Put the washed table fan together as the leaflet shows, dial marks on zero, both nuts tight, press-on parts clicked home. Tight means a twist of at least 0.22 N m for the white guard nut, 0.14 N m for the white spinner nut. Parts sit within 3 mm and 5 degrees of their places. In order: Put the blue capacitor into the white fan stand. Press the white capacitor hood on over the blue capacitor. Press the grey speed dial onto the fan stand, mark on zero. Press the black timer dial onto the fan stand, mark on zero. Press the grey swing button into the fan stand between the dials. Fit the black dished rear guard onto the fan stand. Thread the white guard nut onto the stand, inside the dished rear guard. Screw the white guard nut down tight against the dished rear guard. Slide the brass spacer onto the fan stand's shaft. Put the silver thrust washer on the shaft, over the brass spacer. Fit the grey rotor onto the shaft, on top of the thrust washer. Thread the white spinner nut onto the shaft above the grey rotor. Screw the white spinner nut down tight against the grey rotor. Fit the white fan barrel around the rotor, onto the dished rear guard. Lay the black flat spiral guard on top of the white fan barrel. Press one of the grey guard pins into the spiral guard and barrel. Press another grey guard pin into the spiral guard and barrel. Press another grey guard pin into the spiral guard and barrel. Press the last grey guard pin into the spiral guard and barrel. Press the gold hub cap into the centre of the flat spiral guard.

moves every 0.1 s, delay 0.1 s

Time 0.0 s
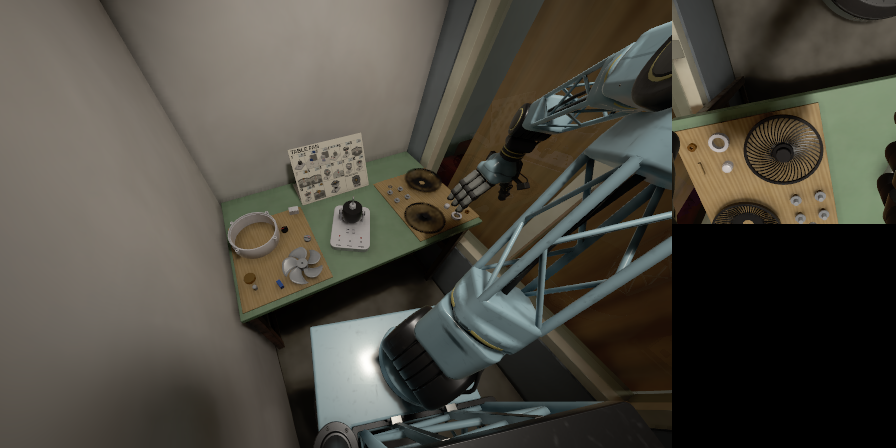C551 R627641395500600500401500485152t500408676i530590678m500590678r470590678e585512306

hold
B505500500
B517500500
B533500500
B547500500
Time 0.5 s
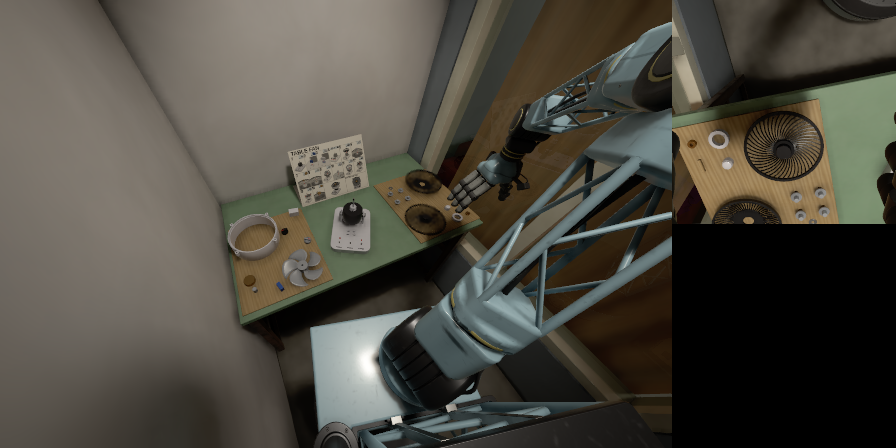C551 R627641396500600500401500485152t500408676i530590678m500590678r470590678e585512305

B554500501
B555500501
B549500501
B537500500
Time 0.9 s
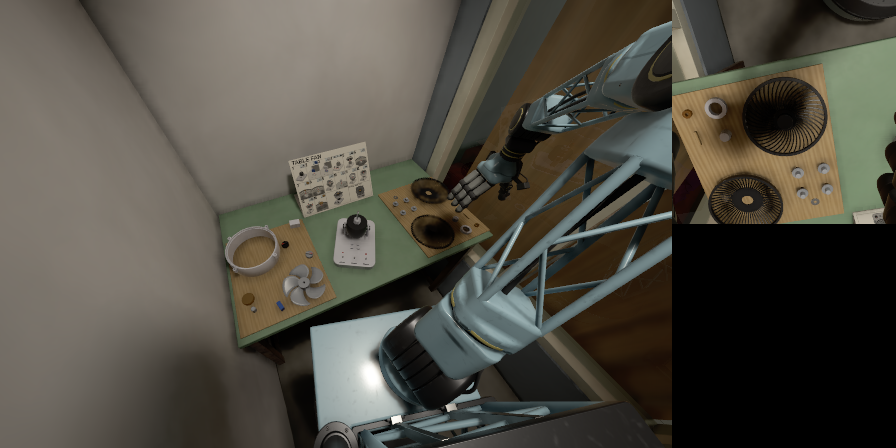C551 R627641395500600500401500485152t500408676i530590678m500590678r470590678e585512303

B521500500
hold
hold
hold
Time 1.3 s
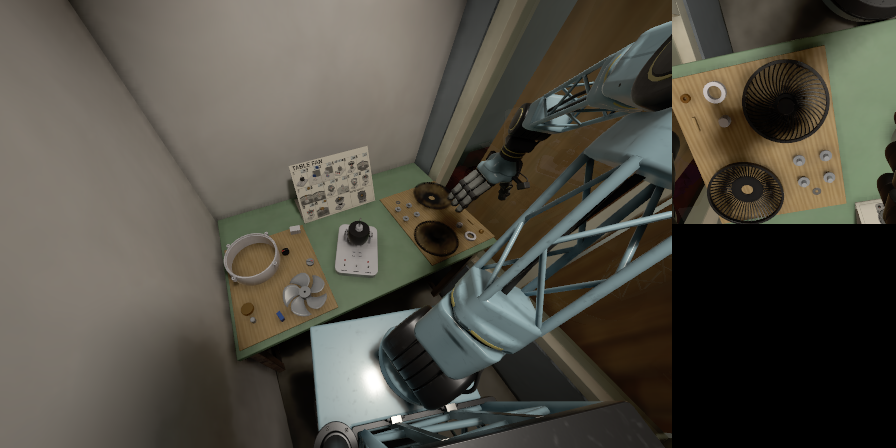C551 R627641395500600500401500485152t500408676i530590678m500590678r470590678e585512306

hold
hold
Ri500507497r500507497
Ri500517491r500517491
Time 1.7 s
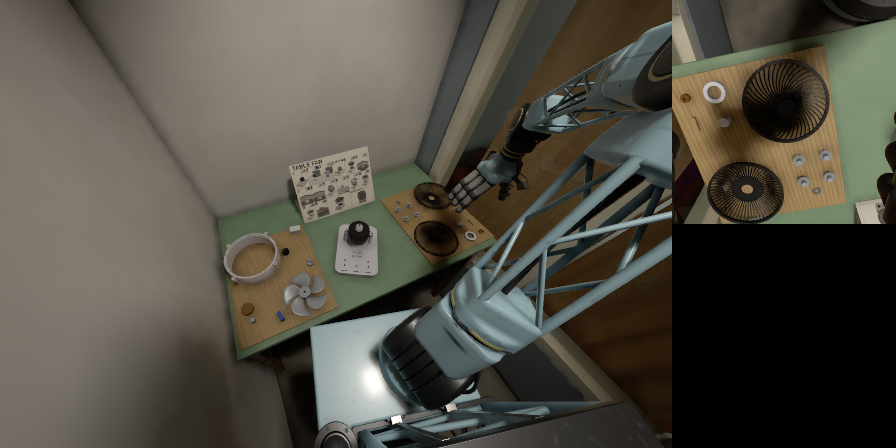C551 R627641395500600500401500485152t500408676i530590678m500590678r470590678e585512306

Ri500523487r500523487
Ri500523486r500523486
Ri500516489r500516489
Ri500512491r500512491
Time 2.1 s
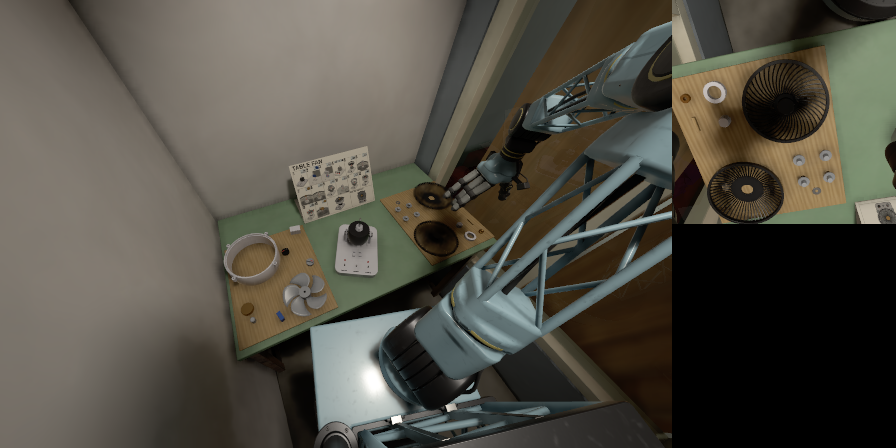C551 R627641395500600500401500485152t500407676i530615665m500590678r470615665e585512306

Ri500508493r500508493
hold
R497501500t500502500i500503498m500498500r500503498
R486504499500502500500t500506500m500495500
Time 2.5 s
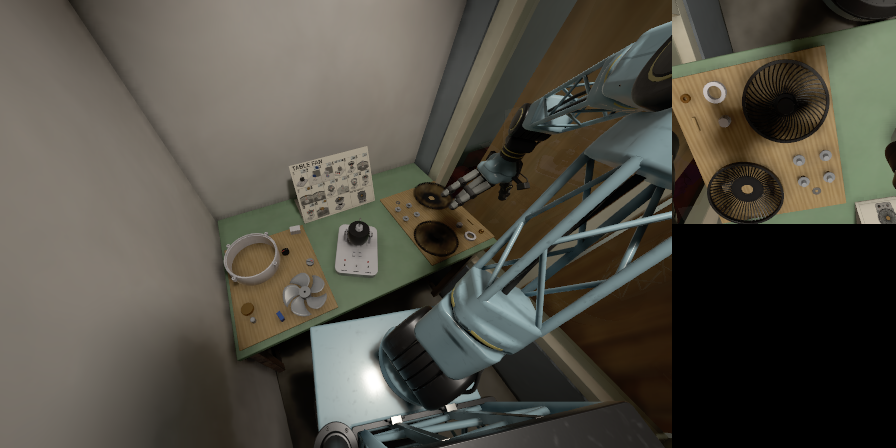C551 R627641395500600500401500485152t500407676i530624657m500590678r470624657e585512306

R472508498500505500500t500509500m500492500
R458512498500507500500t500510500m500490500
R450515497500507500500t500510499m500490499
R446517497500508501500t500509499m500489499
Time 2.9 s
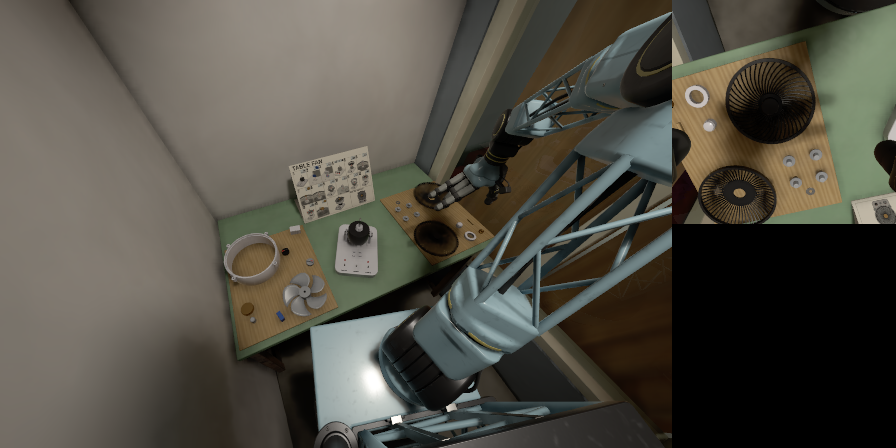C551 R614645395500600500400500492139t500417676i530625657m500580679r470625657e581511306

R445517496500508501500t500507500m500490500
R445517497500508501500t500506500m500489500
R446517497500508501500t500506500m500489500
R446517497500509501500t500507500m500488500
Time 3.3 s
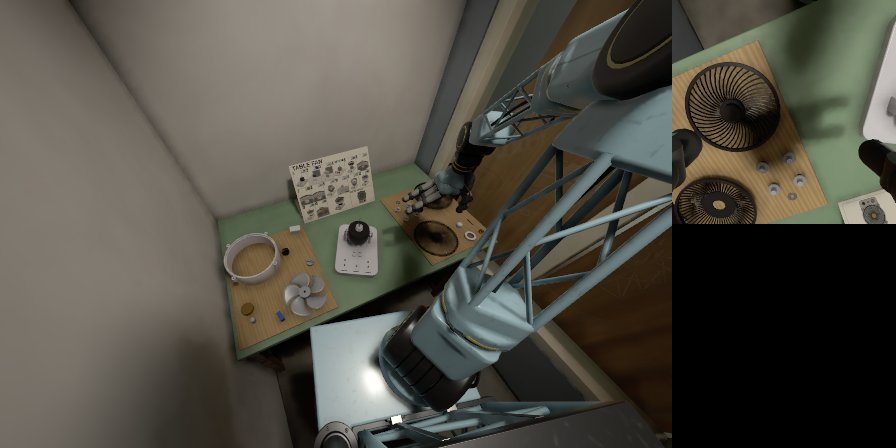C551 R592653394500600500400500504118t500426676i530625657m500567678r470625657e573509307

R446516497500508501500t500508500m500489500
R445516497500508501500t500508500m500488500
R446516497500508501500t500509500m500488500
R446517497500508501500t500509500m500488495
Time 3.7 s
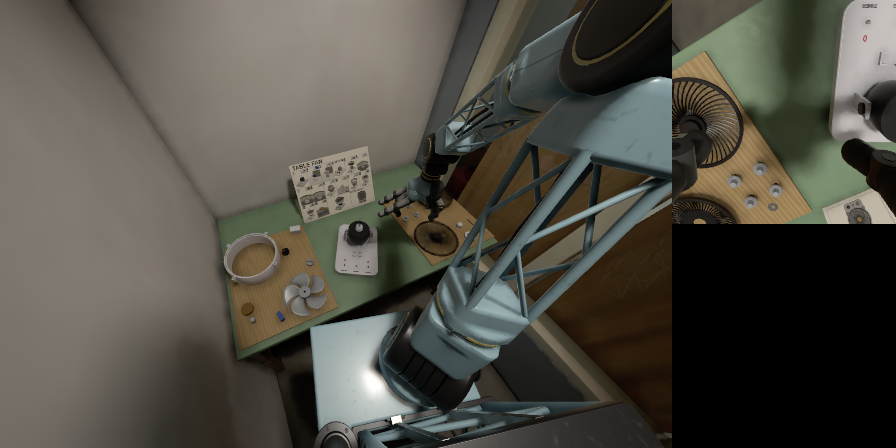C551 R569660392499600500401499516096t500434676i530625657m500553678r470625657e566508310

R446517496501508501500t500509500m500488490
R446517495501508501500t500509499m500489485
R446517493500508501500t500509500m500490487
R447517489500508501500t500509499m500491491
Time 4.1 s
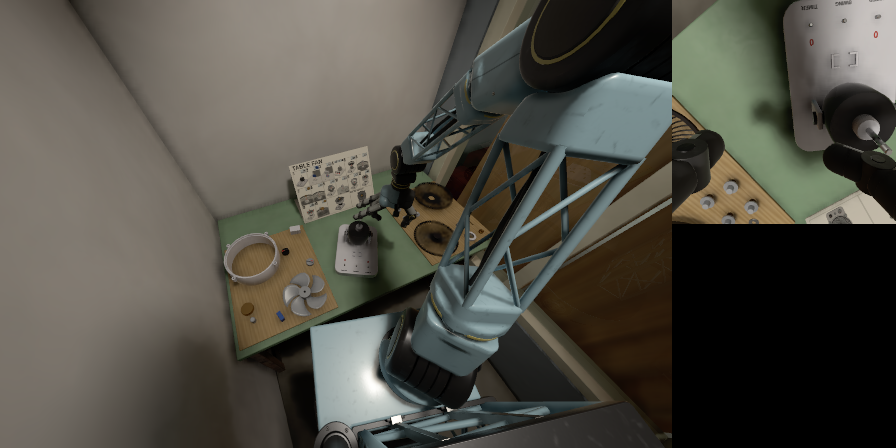C551 R547667391499600501404499528071t500443676i530625657m500537666r470625657e560509316

R448516485500508501500t500510495m500496496
R450515479501508501500t500511490m500497499
R452515474501507501500t500512485
R455515469500507501500t500511486
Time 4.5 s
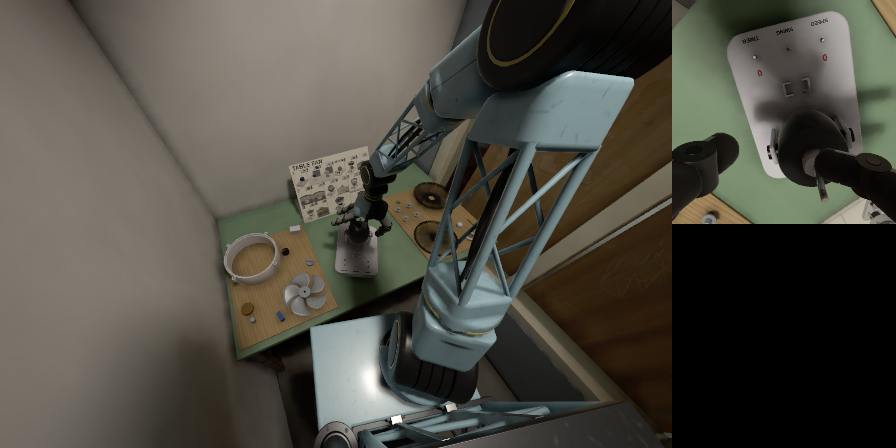C551 R526673384499600501408499539052t500456670i530625657m500531660r470625657e551510320

R457514467500507501500t500509492m500499500
R458514466500507501500t500505501i500498502m500490496r500498502
R459514467500507501500t500495504i500499500m500499500r500499500e482502504
R458514466500507501500t500498499e486504508
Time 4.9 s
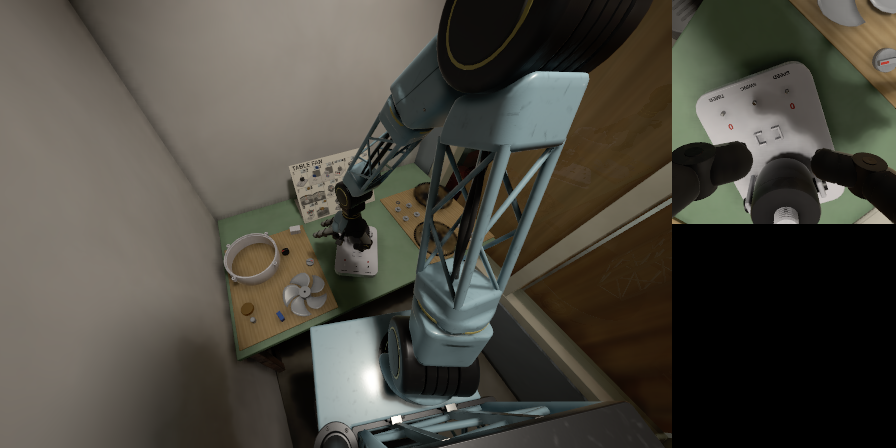C551 R508679371499600501413498549037t500466660i530624657m500526659r470624657e541510321

R458514466500507501500t500501497i500501499m500505502r500501499e486505510
R457514465500507501500e483506512
R457514466500507501500t500503498e479508513
R457514466500507502500t500504498i500502498m500490496r500502498e475509513
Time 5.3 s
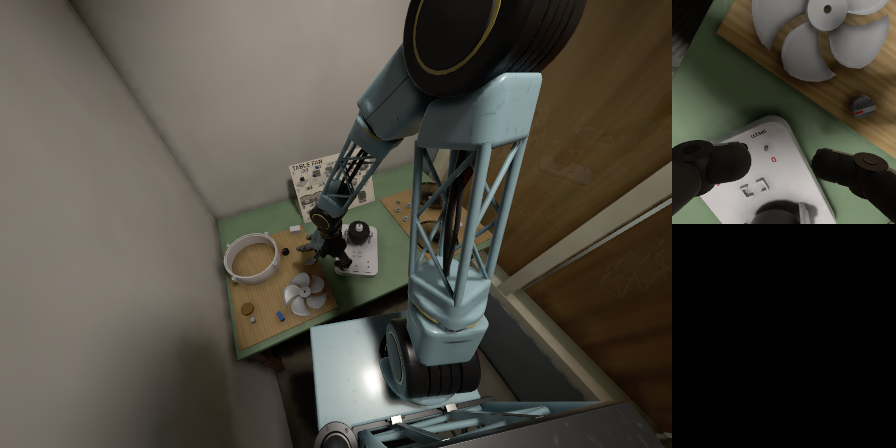C551 R490685357499600502418498557041t500466659i530622660m500530660r470622660e534512324

R457515465500507501500t500502500i500503497m500501500r500503497e472510513
R457514465500507501500t500501500m500502500e469511512
R457514466500507501500m500505502e467513511
R457514465500507501500i500504496r500504496e466514512
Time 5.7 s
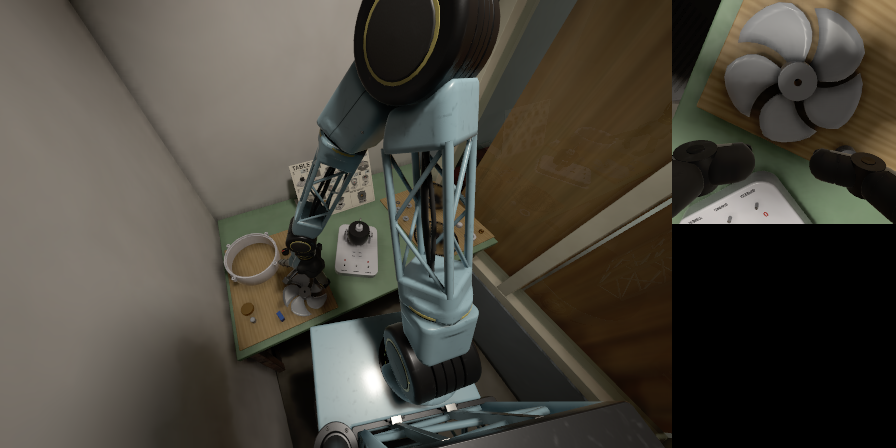C551 R473691343498600503424497565038t500468658i530622660m500529659r470622660e522516329

R457515465500507501500e466517513
R457514465500507501500i500504496r500504496e467519515
R458515467500507501500i500505496r500505496e467523517
R464521472500506501500e464525516
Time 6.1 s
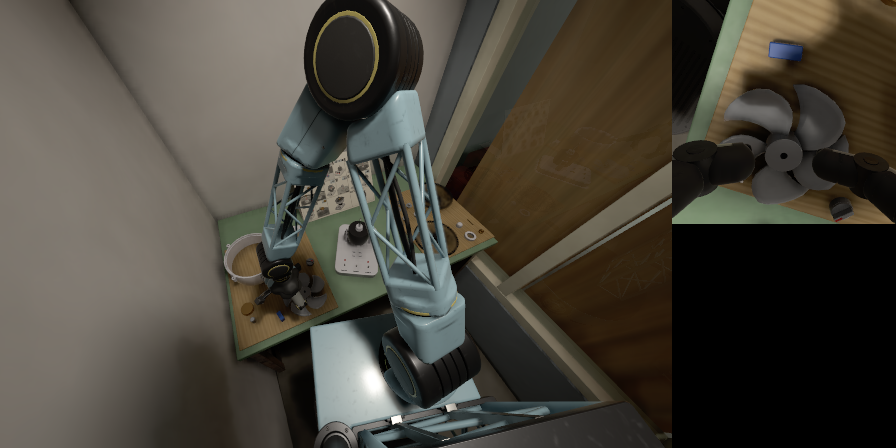C551 R455697328498600503431496572039t500468658i530622660m500530660r470622660e507523334

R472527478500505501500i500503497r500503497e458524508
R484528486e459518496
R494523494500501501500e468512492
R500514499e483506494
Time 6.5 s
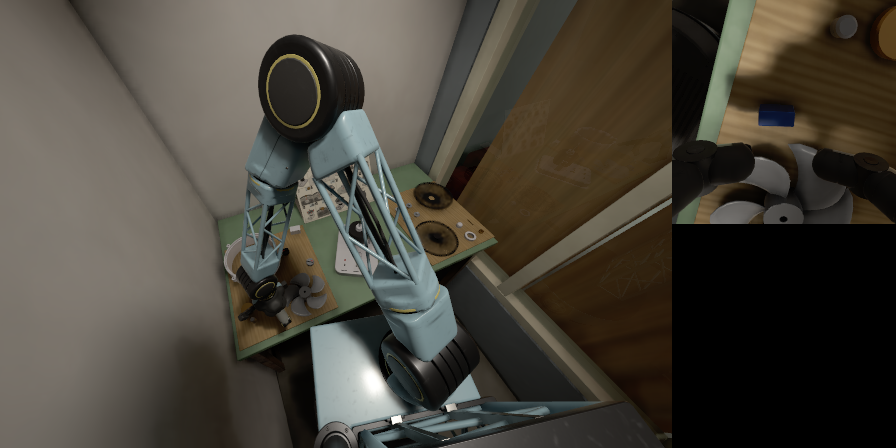C551 R445708320498600503435496576039t500468658i530625657m500530660r470625657e491532338

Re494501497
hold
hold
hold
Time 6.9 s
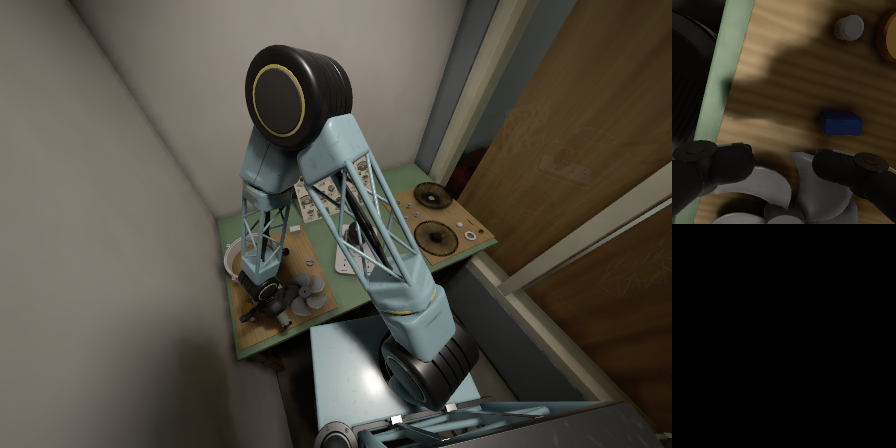C551 R445710320498600503436496576039t500468658i530625657m500530660r470625657e486534337

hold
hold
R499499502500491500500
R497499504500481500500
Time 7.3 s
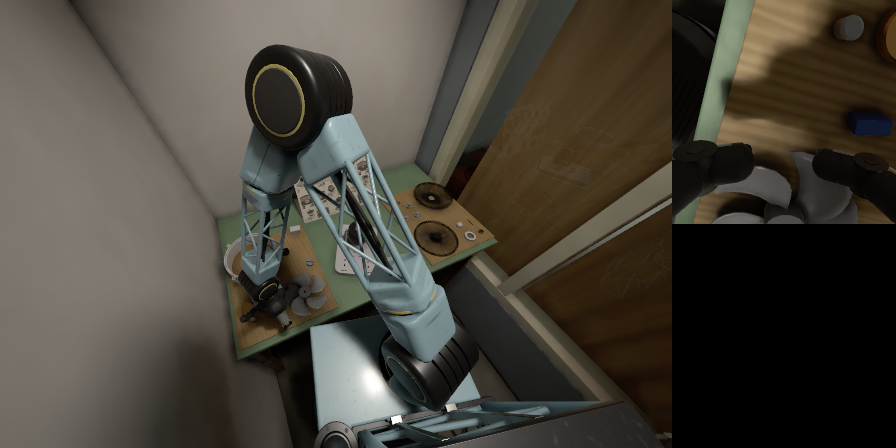C551 R445710320497600504435496576039t500468658i530625657m500530660r470625657e486534336

R496499506500472500500
R495498506500466500500
R494497507500462500500e517509524
R494497507500461500500e518511526
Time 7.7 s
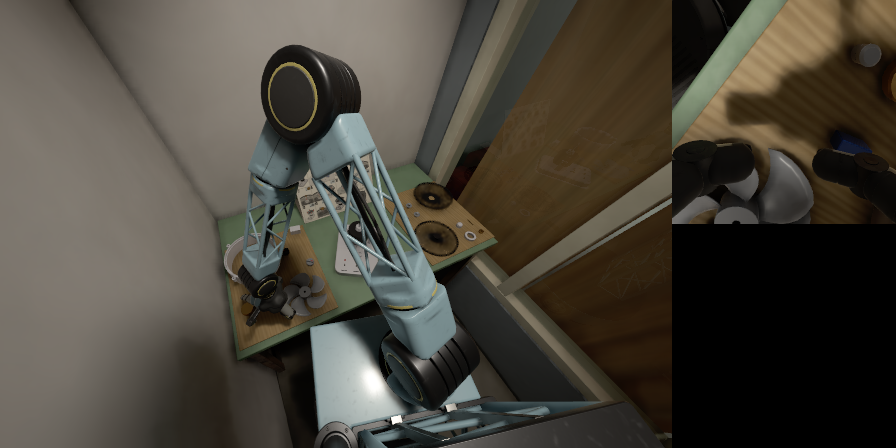C551 R443710323496600502409496542039t500468658i530625656m500530660r470625656e490536342

R494498507500462500500
R494498506500462500500
R494498506499462500500
R494498507499462500500e517515525
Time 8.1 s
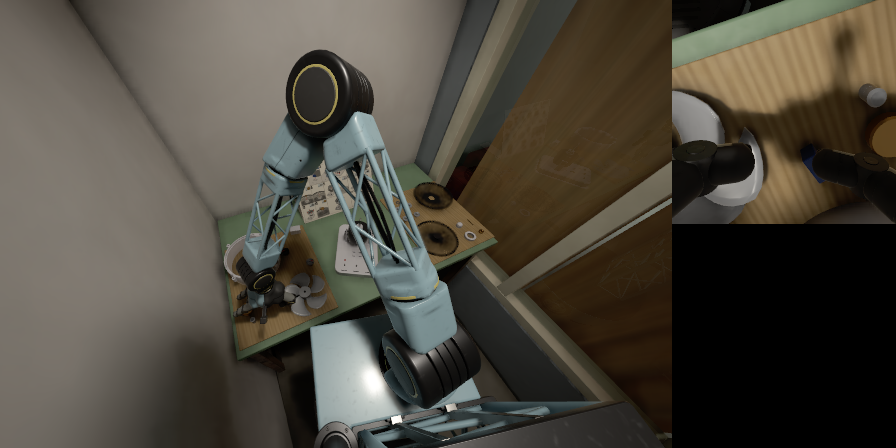C551 R440709325496600500401496488039t500468658i530625656m500530660r470625656e496540352

R494498507500462500500e516516524
R494498507500462501500e515516522
R493498507500462501500e514516521
R494498507500462500500e512517520
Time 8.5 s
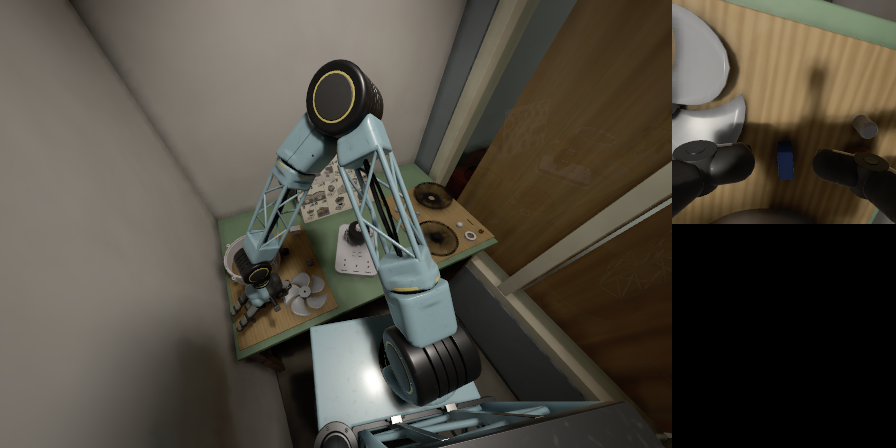C551 R438708328496600497422496438039t500468658i530625656m500530660r470625656e503547361

R494498506500462500500e511518518
R493498506500461500500e510518517
R494498507500460500500e509518517
R494498507500460500500e507518516
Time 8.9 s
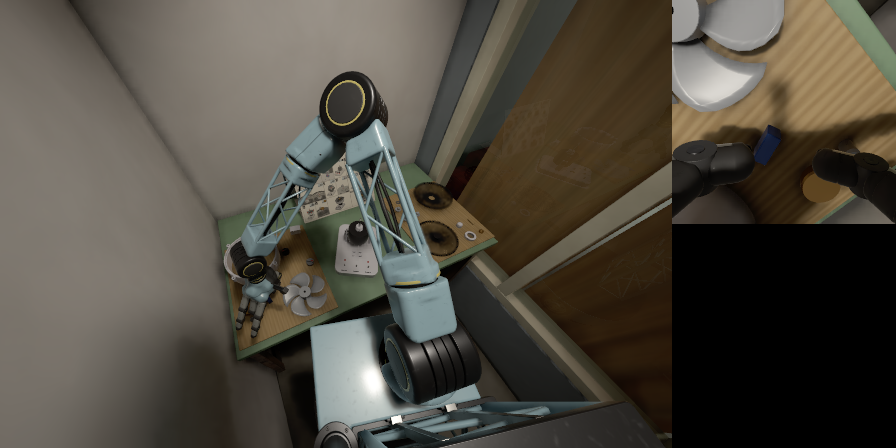C551 R435707331499600496467495406039t500468658i530625656m500530660r470625656e508554369

R493498507500460500500e506518514
R493498507500460500500e505517513
R493499507500461500500e503517512
R494501506501463500500e501517511
